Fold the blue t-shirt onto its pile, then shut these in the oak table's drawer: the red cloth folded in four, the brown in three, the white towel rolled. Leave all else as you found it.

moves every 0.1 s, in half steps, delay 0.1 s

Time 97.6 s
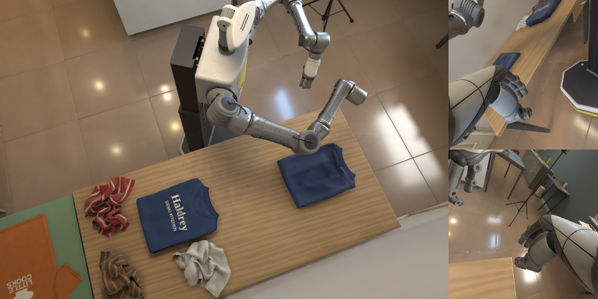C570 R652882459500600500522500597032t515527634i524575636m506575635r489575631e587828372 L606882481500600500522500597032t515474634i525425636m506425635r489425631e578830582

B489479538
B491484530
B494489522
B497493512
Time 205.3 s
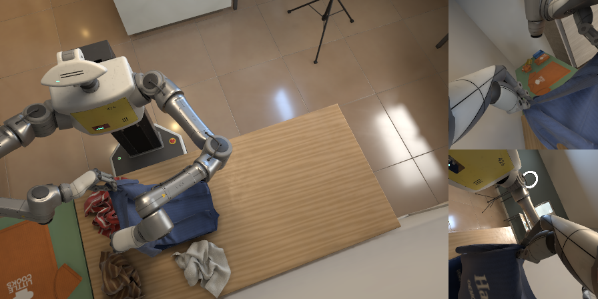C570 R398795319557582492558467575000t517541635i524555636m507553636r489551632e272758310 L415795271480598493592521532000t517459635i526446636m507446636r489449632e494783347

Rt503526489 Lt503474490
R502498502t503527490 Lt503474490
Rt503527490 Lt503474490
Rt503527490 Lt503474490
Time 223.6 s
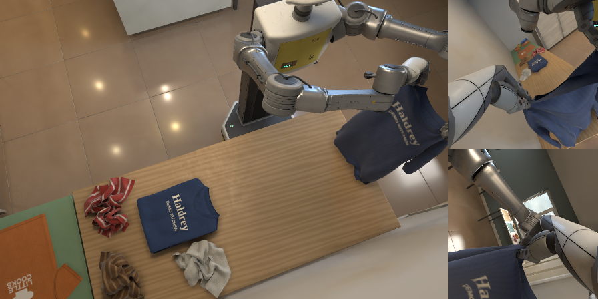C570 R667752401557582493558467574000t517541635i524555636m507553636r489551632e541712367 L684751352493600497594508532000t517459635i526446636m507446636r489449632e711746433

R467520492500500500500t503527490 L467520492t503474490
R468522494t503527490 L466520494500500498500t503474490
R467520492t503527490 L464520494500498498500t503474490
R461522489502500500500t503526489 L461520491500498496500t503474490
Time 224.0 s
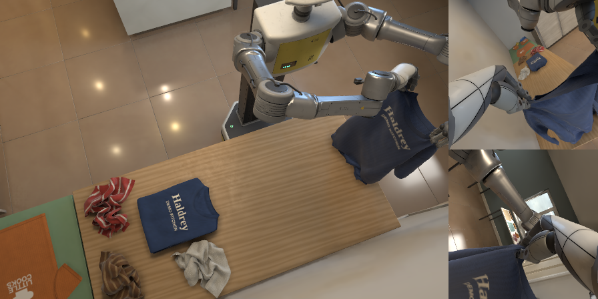C570 R661757399557582492558467574000t517541636i524555636m507553636r489551632e535714364 L678757350495600499595505532000t517459635i526446636m507446636r489449632e710749431

R457520489t503526489 L457520489500500496500t503474490
R457520489502500500500t503526489 L455520489t503474489
R459520489502500500500t503527489 L457520489500500498500t503474489
R461522489504500500500t503527490 L461520491500500496500t503474489
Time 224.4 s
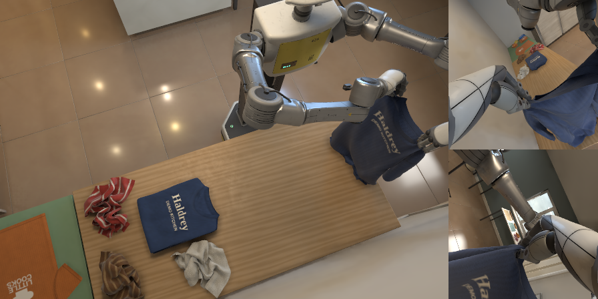C570 R653762396558581493558466574000t517541635i524555636m507553636r489551632e527719361 L669762347497600500595503532000t517459635i526446636m507446636r489449632e709751429

R461520491t503527490 L461520491500500496500t503474490e486504480
R459522489502500500500t503527489 L459522489500500496500t503474490e486504482
R455526489502500500500t503526489 L455524489t503474490
R453530486504500500500t503526489 L453528488500500498500t503474490
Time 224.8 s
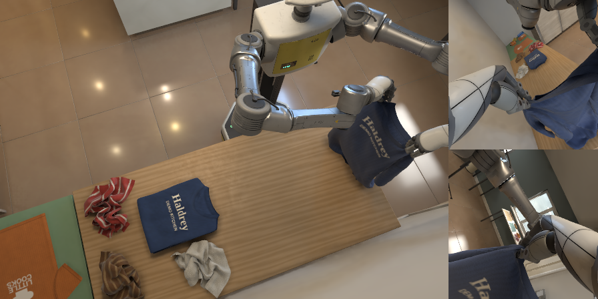C570 R644767393558581494558464573000t517541636i524555636m507553636r489551632e519724358 L661767344500600500595500532000t517459635i526446636m507446636r489449632e707752425

R455532487504500500500t503526489 L453532488500500496500t503474490
R455532487504498500500t503527489 L453532486500500496500t503474490
R455532489504498500500t503527490 L453532488500500496500t503474490
R455532489504500498500t503527490 L455532489500500496500t503474489
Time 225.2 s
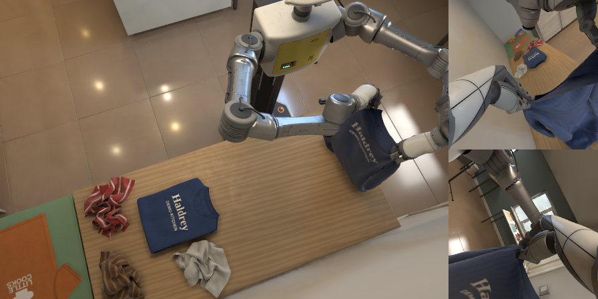C570 R635774390558581497558462572000t517541635i524555636m507553636r489551632e509732355 L652774341502600501595497532000t517459635i526446636m507446636r489449632e704755421

R455532489t503527490 L455532489t503474489
R455532489504500500500t503526489 L455532489500500498500t503474490
R455532489t503526489 L455532489500500496500t503474490
R457532487504500500500t503526489 L455530489500500496500t503474490e475506475
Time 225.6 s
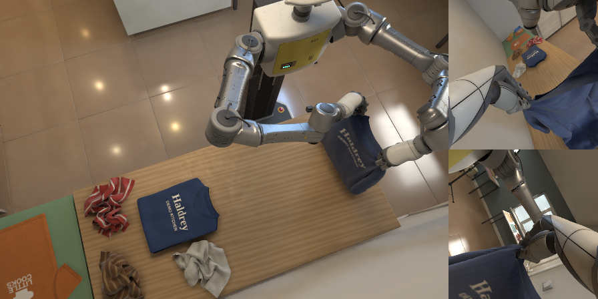C570 R625781387559581499557459571000t517541636i524555636m507553636r489551632e499740355 L642781338505600502594495532000t517459635i526446636m507446636r489449632e700759416

R461532487t503527489 L459530491t503474490
R463532492502498500500t503527490 L463530492500500498500t503474490
R465530492504500500500t503527490 L465530492500500496500t503474490
R465530490t503527489 L463528492t503474489
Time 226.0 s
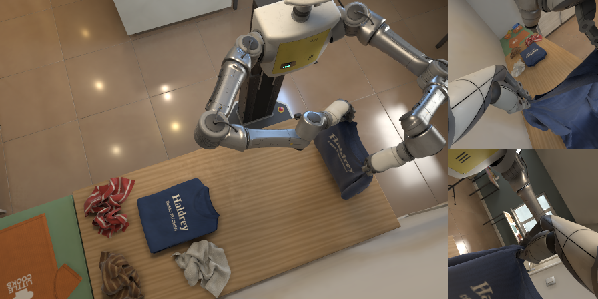C570 R616789384559581501557458570000t517541635i524555636m507553636r489551632e489748356 L633789335507600503594492532000t517459635i526446636m507446636r489449632e695760412

R463530490502500500500t503526489 L465530492498500498500t503474489
R465530492502500500500t503526489 L465530492500500498500t503474489
R465530492504500500500t503526489 L463530492500500498500t503474490
R465530492t503527489 L465530492500500496500t503474490
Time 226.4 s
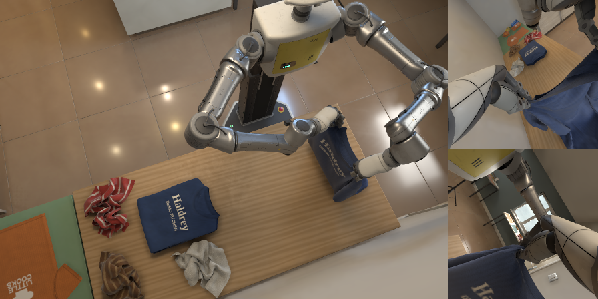C570 R608796381559580503557456569000t517541635i524555636m507553636r489551632e481755358 L625796332509599504594490532000t517459635i526446636m507446636r489449632e691764407

R465530490502500500500t503527490 L465530492t503474490
R465530490504498500500t503527490 L465528492498500498500t503474490
R465530492t503527490 L465530492498500498500t503474490
R467530492502500500500t503526489 L467530492500500498500t503474490
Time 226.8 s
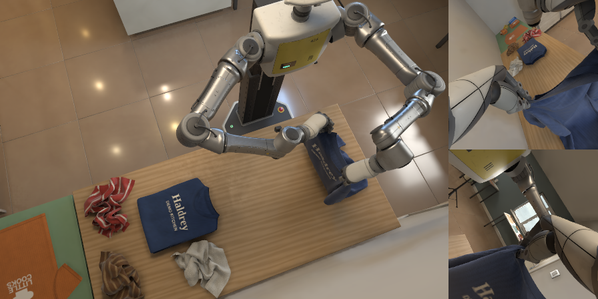C570 R600803378560580505557454568000t517541636i524555636m507553636r489551632e474761361 L617803329512599505594487532000t517459635i526446636m507446636r489449632e685767403

R469532492t503526489 L469532492500500498500t503474489
R471532492502500500500t503526489 L470532494500500498500t503474489
R473532493t503527489 L470532494t503474490
R473532493502500500500t503527490 L470532494498500498500t503474490e472508485
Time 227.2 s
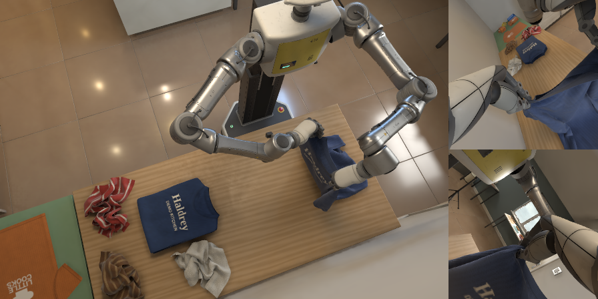C570 R593810376560580506556452568000t517541635i524555636m507553636r489551632e467766365 L610810327514599506594485532000t517458635i526446636m507446636r489449632e679770399

R473532493t503527490 L472532495t503474490e472506485
R471532492502500502500t503527489 L473530493500500498500t503474490e467518486
R472532495502500502500t503526489 L470530494t503474489e464520484
R472534495502500500500t503526489 L470532494t503474489
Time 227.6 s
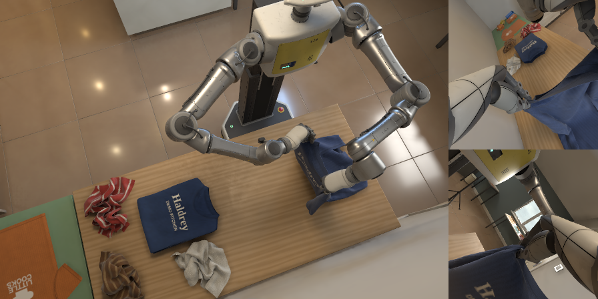C570 R586818373560580507556451567000t517541636i524555636m507553636r489551632e463769368 L603818325515599506593484532000t517458635i526446636m507446636r489449632e673773397

R473532493502500500500t503526489 L472532495498500498500t503474490
R475528493t503527489 L477528493t503474490
R484516498t503527490 L486514498t503474490
Rt503527490 Lt503474490
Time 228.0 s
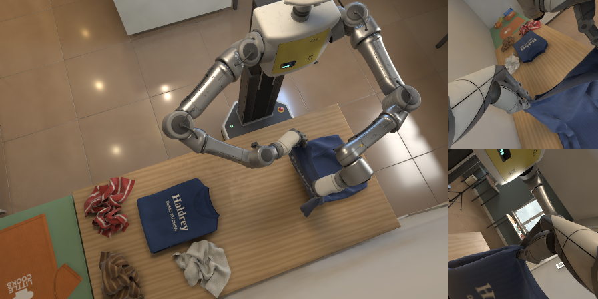C570 R579826371560579509556450566000t517541635i524554636m507553636r489551632e459773371 L596826322516598506593482532000t517459635i526446636m507446636r489449632e666776394

Rt503527490 Lt503474489
Rt503526489 L503498504t503474489
Rt503526489 Lt503474490
Rt503526489 Lt503474490
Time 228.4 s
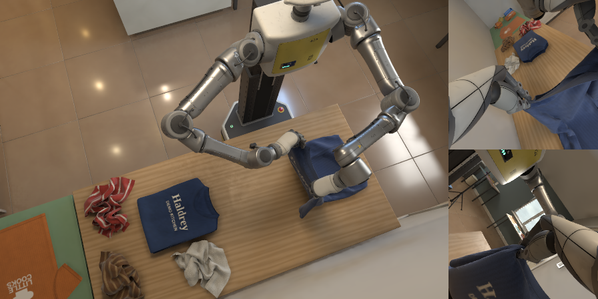C570 R579826371560580508556451566000t517541636i524555636m507553636r489551632e459773371 L596826323516598506593483532000t517458635i526446636m507446636r489449632e667776394

R502498502t503527489 L502498502t503474490
R504498502t503527490 Lt503474490
Rt503527490 Lt503474489
Rt503527489 Lt503474489
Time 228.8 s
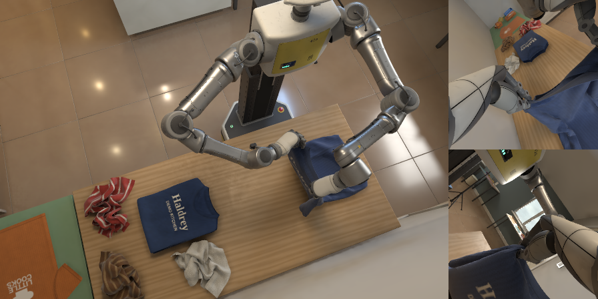C570 R580826371560580508556450566000t517541635i524555636m507553636r489551632e459773371 L596826322516598506593483532000t517458635i526446636m507446636r489449632e667776394

Rt503526489 Lt503474490
Rt503526489 Lt503474490
Rt503526489 Lt503474490
Rt503527489 Lt503474490
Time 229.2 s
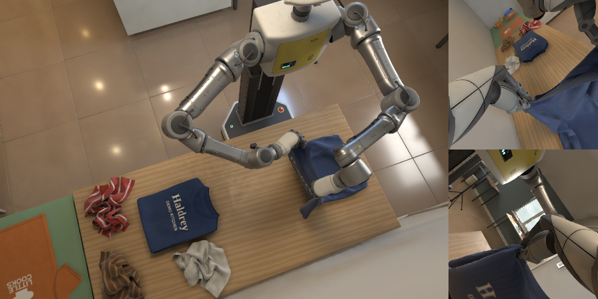C570 R580826371560580508556451566000t517541635i524555636m507553636r489551632e459773371 L596826322516598506593483532000t517459635i526446636m507446636r489449632e667776394

Rt503527490 Lt503474489
Rt503527490 Lt503474489
Rt503527490 Lt503474490
Rt503526489 Lt503474490
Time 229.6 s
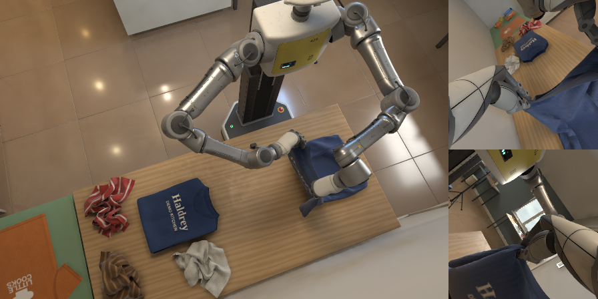C570 R580826371560580508556451566000t517541636i524555636m507553636r489551632e459773371 L596826322516598506593483532000t517458635i526446636m507446636r489449632e667776394

Rt503526489 Lt503474490
Rt503526489 Lt503474490
Rt503527489 Lt503474489
Rt503527490 Lt503474489
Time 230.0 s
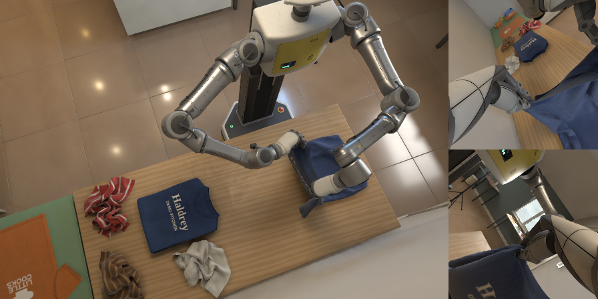C570 R580826371560580508556451566000t517541635i524555636m507553636r489551632e459773371 L596826322516598506593483532000t517459635i526446636m507446636r489449632e667776394

Rt503527490 Lt503474490
Rt503527489 Lt503474490
Rt503526489 Lt503474490
Rt503526489 Lt503474490
Rt503526489 Lt503474489 B500499500
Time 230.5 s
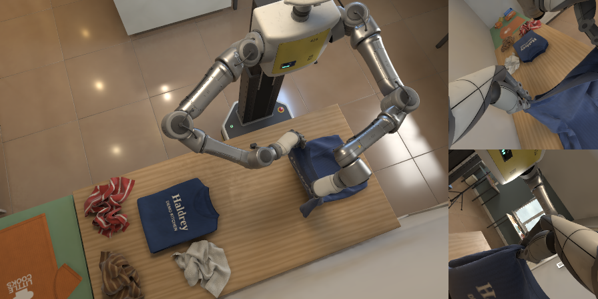C570 R580826371560580508556451566000t517541635i524555636m507553636r489551632e459773371 L596826322516598506593483532000t517459635i526446636m507446636r489449632e667776394

Rt503527489 Lt503474489 B500493500
Rt503527490 Lt503474490 B500482499
Rt503527490 Lt503474490 B500469498
Rt503527490 Lt503474490 B499458498
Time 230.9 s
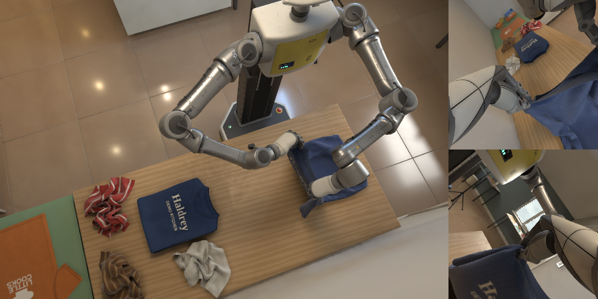C570 R576826370559580508557451566000t517541635i524555636m507553636r489551632e455773370 L593826321516599505593483532000t517459635i526446636m507446636r489449632e663776393

Rt503526489 Lt503474490 B499451497
Rt503526489 Lt503474490 B500448497
Rt503526489 Lt503474489 B500449497
Rt503527489 Lt503474489 B499454497
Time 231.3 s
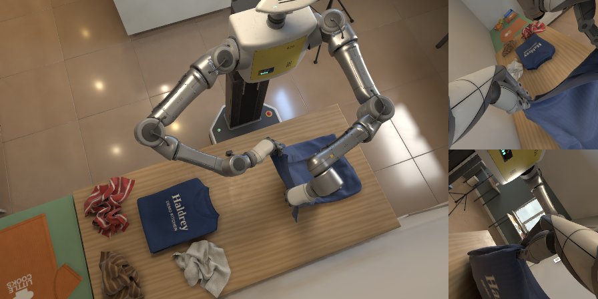C570 R552826362560579508557450565000t517541635i524555636m507553636r489551632e435773364 L568826313517598505593482531000t517458635i526446636m507446636r489449632e643776385

Rt503527490 Lt503474489 B499462498
Rt503527490 Lt503474490 B500473499
Rt503527489 Lt503474490 B500486499
Rt503526489 Lt503474490
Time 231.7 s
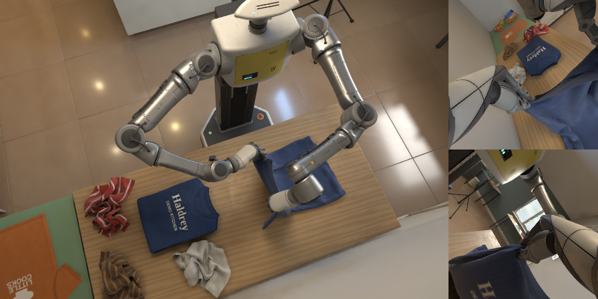C570 R538826357560579508557450565000t517541636i524555636m507553636r489551632e419773359 L554826308517598505594482530000t517459635i526446636m507446636r489449632e627776380

Rt503526489 Lt503474490
Rt503526489 Lt503474490
Rt503527489 Lt503474490
Rt503527490 Lt503474489
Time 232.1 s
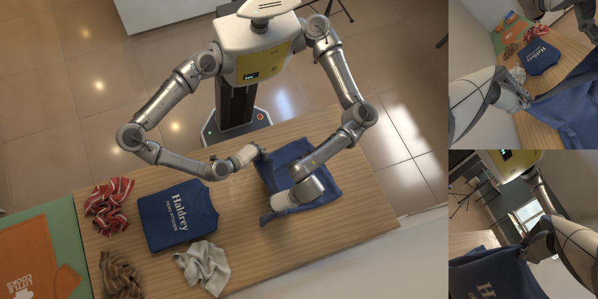C570 R539826358560580507558451565000t517541635i524554636m507553636r489551632e418773359 L555826309516599505594483530000t517458635i526446636m507446636r489449632e626776379

Rt503527490 Lt503474489
Rt503527490 Lt503474489
Rt503526489 Lt503474490
R505498505t503526489 Lt503474490
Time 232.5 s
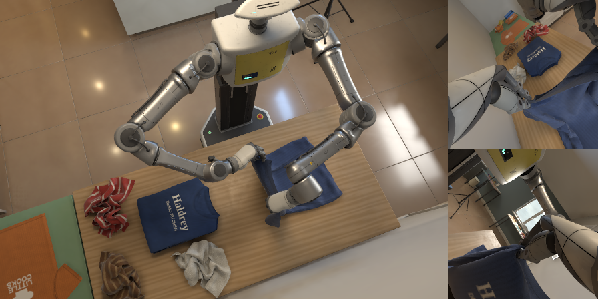C570 R538826357560580507557450565000t517541636i524555636m507553636r489551632e417773360 L554826308517598505594483530000t517459635i526446636m507446636r489449632e625776379

Rt503526489 Lt503474490
Rt503527489 Lt503474490
Rt503527490 Lt503474490
Rt503527490 Lt503474490
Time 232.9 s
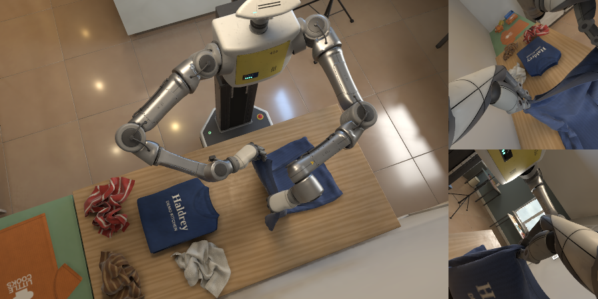C570 R538826357560580507557451565000t517541635i524555636m507553636r489551632e418773359 L554826308516598505594483530000t517458635i526446636m507446636r489449632e625776379

Rt503527489 Lt503474489
Rt503526489 Lt503474489
Rt503526489 Lt503474489
Rt503526489 Lt503474490
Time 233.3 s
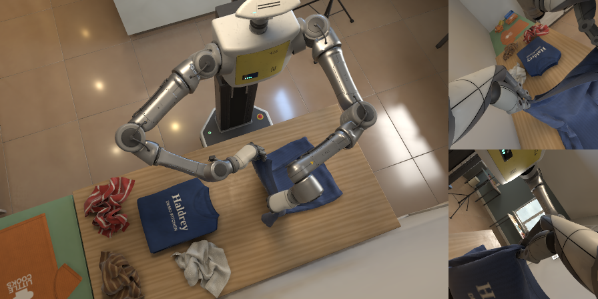C570 R538826357560580507558451565000t517541635i524555636m507553636r489551632e418773359 L554826308516598505594483530000t517459635i526446636m507446636r489449632e625776379

Rt503527489 Lt503474490
Rt503527490 Lt503474490
Rt503527490 Lt503474490
Rt503527490 Lt503474490
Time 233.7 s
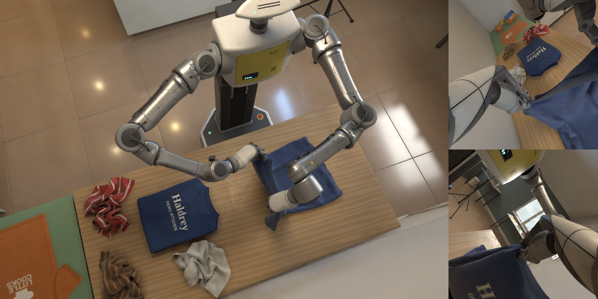C570 R538826357560580507557451565000t517541635i524555636m507553636r489551632e418773359 L554826308516598505594483530000t517459635i526446636m507446636r489449632e625776379

Rt503526489 Lt503474489
Rt503526489 Lt503474489
Rt503526489 Lt503474489
Rt503527489 Lt503474490
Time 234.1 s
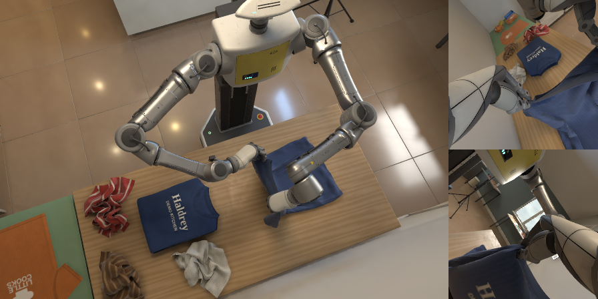C570 R538826357560580507558451565000t517541635i524555636m507553636r489551632e418773359 L554826308516598505594483530000t517459635i526446636m507446636r489449632e625776379

Rt503527490 Lt503474490
Rt503527490 Lt503474490
Rt503527489 Lt503474490
Rt503526489 Lt503474490
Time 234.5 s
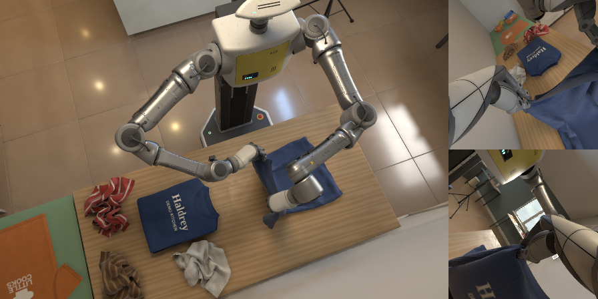C570 R538826357560580507557451565000t517541636i524555636m507553636r489551632e418773359 L554826308516598505594483530000t517459635i526446636m507446636r489449632e625776379

Rt503526489 Lt503474490
Rt503526489 Lt503474489
Rt503527489 Lt503474489
Rt503527490 Lt503474489
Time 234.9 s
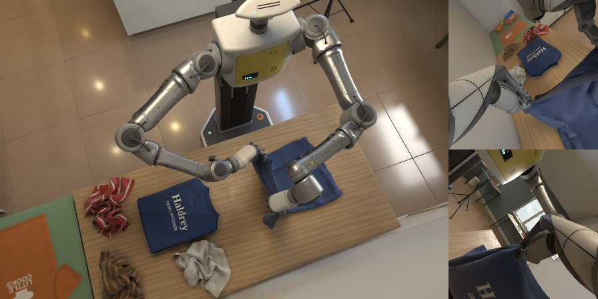C570 R538826357560580507557451565000t517541635i524554636m507553636r489551632e418773359 L554826308516598505594483530000t517458635i526446636m507446636r489449632e625776379

Rt503527490 Lt503474490
Rt503527490 Lt503474490
Rt503526489 Lt503474490
Rt503526489 Lt503474490
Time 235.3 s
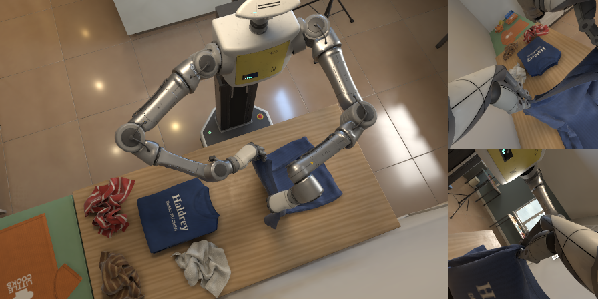C570 R538826357560580507557451565000t517541635i524555636m507553636r489551632e418773359 L554826308516598505594483530000t517459635i526446636m507446636r489449632e625776379

Rt503526489 Lt503474490
R496502502t503527489 L496502502t503474489
R484514498500502504500t503527490 L484514498t503474489
R472524495499504506500t503527490 L474526495t503474489
R469528492499506506500t503527489 L470528494t503474490
R469528492499506506500t503526489 L470528494498498500500t503474490
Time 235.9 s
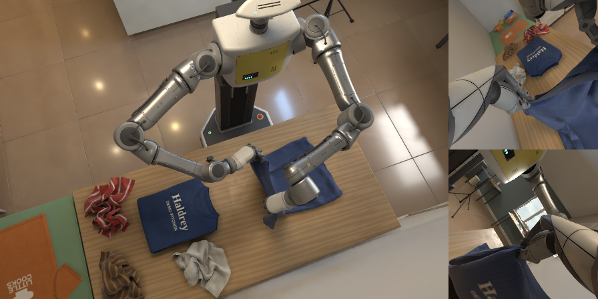C570 R535829356558581506560452564000t517541636i524555636m507553636r489551632e416773361 L551829307516598506594483530000t517459635i526446636m507446636r489449632e622778378

R469528492499504506500t503526489 L472528495t503474490
R471528492499504506500t503526489 L473528493t503474490
R470528494499504506500t503527489 L473528493t503474490
R474522495499504506500t503527490 L476524495t503474490
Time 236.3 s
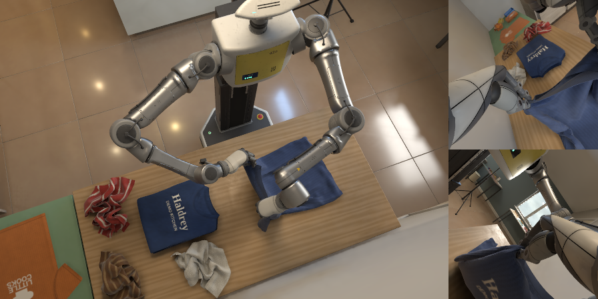C570 R528836354555583504564455562000t517541635i524555636m507553636r489551632e412773364 L544836305517598505593483531000t517459635i526446636m507446636r489449632e615782376

R488510499t503527490 L488512501t503474489
Rt503527490 Lt503474489
R503498504t503526489 Lt503474489
Rt503526489 Lt503474490
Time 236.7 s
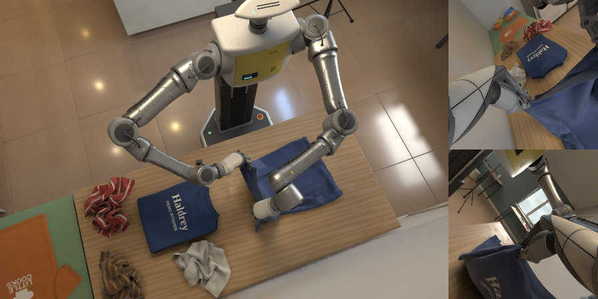C570 R524839353553584503566456561000t517541636i524555636m507553636r489551632e411773366 L541839304517598505593483531000t517459635i526446636m507446636r489449632e611783376

Rt503526489 Lt503474490
Rt503526489 Lt503474490
Rt503527490 Lt503474490
R500500502t503527490 L502498504t503474490
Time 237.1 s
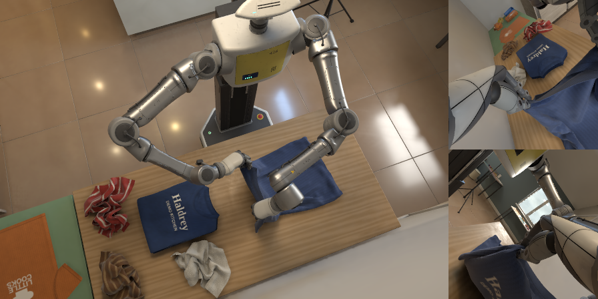C570 R524839353553585503566456561000t517541635i524555636m507553636r489551632e411773366 L541839304517598505593483531000t517459635i526446636m507446636r489449632e611783376

R502510502t503527490e504512497 L502508504t503474489e490508497
R502524504t503526489e504528497 L502524502t503474489e490524497
R502538504t503526489e502542496 L502538502t503474489e490540497
R502546502t503526489e504550497 L502548502t503474490e492548499
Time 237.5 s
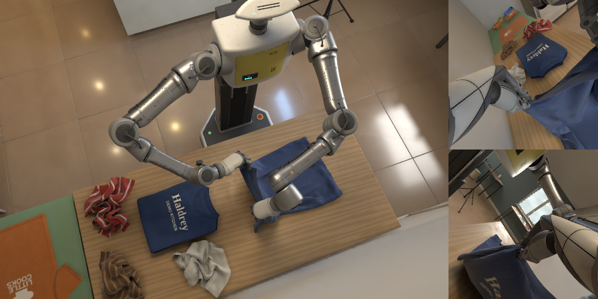C570 R524842353553585503566456561000t517541636i524555636m507553636r489551632e411775365 L541842304517598505593483531000t517458635i526446636m507446636r489449632e611786376

R502550502t503526489e504552497 L502550502t503474490e490550499
R502546504t503527490e504548497 L502544504t503474490e492546499
R502540504t503527490e502546496 L501540506t503474490e492544499
R502536504t503527490e502542498 L502536504t503474490e492540499
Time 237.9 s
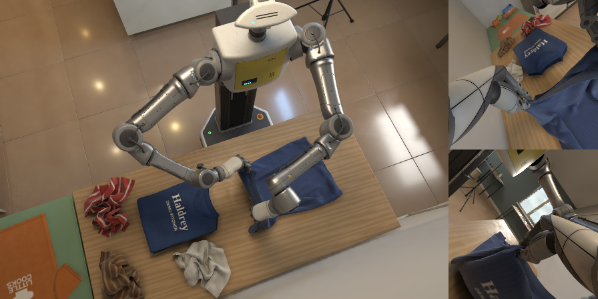C570 R524853353553584503566456561000t517541635i524555636m507553636r489551632e412786365 L541853304517598505593483531000t517459635i526446636m507446636r489449632e611796376

R500536504t503526489e502540496 L502536504t503474490e490540499
R500532502t503526489e502536496 L502532502t503474489e492534499
R502532502t503526489e502538496 L502532502t503474489e492534497
R502530502t503526489e502540498 L502530504t503474489e492538497
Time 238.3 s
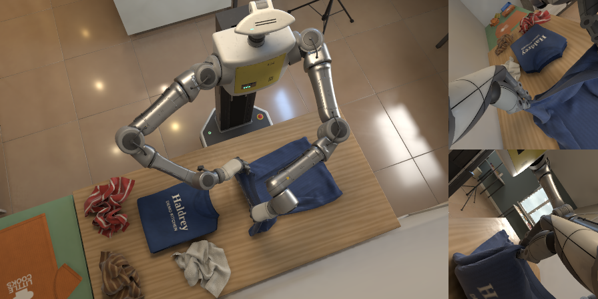C570 R524862353553585503566456561000t517541635i524555636m507553636r489551632e411794365 L541862304516599505593483531000t517458635i526446636m507446636r489449632e611805376

R502522502t503527490e500532498 L502520504t503474490e494532497
Rt503527490 Lt503474490
Rt503527490 Lt503474490
Rt503526489 L502496504t503474490
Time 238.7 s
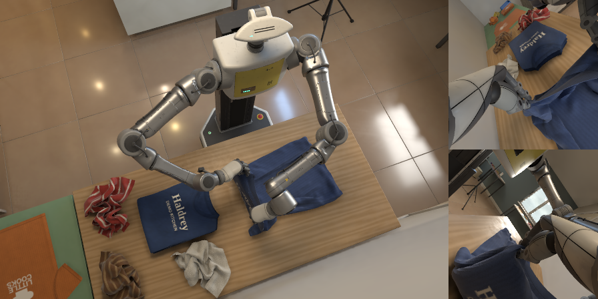C570 R524867353553585503566456561000t517541636i524555636m507553636r489551632e411800366 L541867304517598505593483531000t517459635i526446636m507446636r489449632e611811376

Rt503526489 Lt503474490
Rt503526489 Lt503474490
Rt503526489 L502500502t503474489
Rt503527490 Lt503474489
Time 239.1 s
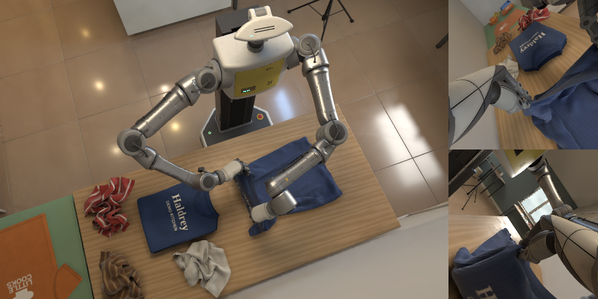C570 R524867353553585503566456561000t517541635i524555636m507553636r489551632e411800366 L541866304517598505593483531000t517458635i526446636m507446636r489449632e611810376

Rt503527490 Lt503474489
Rt503527490 Lt503474490
Rt503526489 Lt503474490
Rt503526489 Lt503474490 B500499500
Rt503526489 Lt503474490 B500492500
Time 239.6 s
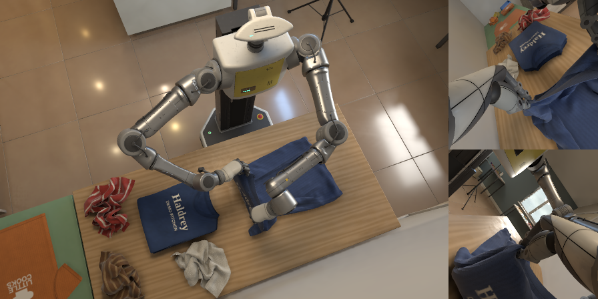C570 R524867353553585503566456561000t517541635i524555636m507553636r489551632e411800365 L541867304517598505593483531000t517459635i526446636m507446636r489449632e611810376

Rt503526489 Lt503474490 B500480500
Rt503527490 Lt503474489 B500470500
Rt503527490 Lt503474489 B500468500
R494500501t503527490 Lt503474490 B500475500
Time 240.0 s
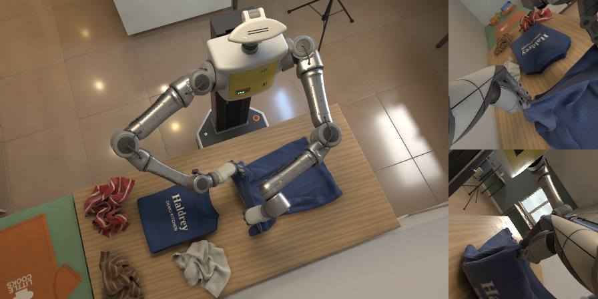C570 R515867350553585503566457561000t517541635i524555636m507553636r489551632e404800363 L532867301516599505593483531000t517458635i526446636m507446636r489449632e604811373

Rt503526489 Lt503474490 B500488500
Rt503526489 L517494508500498502500t503474490
Rt503526489 L517494508t503474490
Rt503526489 L503498504t503474489
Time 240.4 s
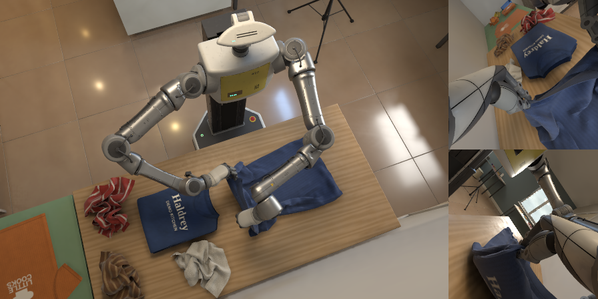C570 R511867348553585503566456561000t517541635i524555636m507553636r489551632e398800361 L528866299516599505593483532000t517458635i526446636m507446636r489449632e599810371

Rt503527490 Lt503474489
Rt503527490 Lt503474490
Rt503527490 Lt503474490
Rt503526489 Lt503474490
